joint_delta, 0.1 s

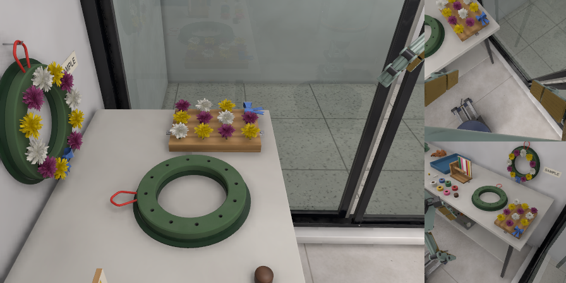R joints 73 26 126 59 20 97, 328 -629 227, 37 -20 -91, -68 -72 -12, 176. Torso joints 212. Base. Camera 812 238 655, 2 -80 -61, -100 -2 -1

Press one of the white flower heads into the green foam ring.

R500499500498501503501 T479 B500500500
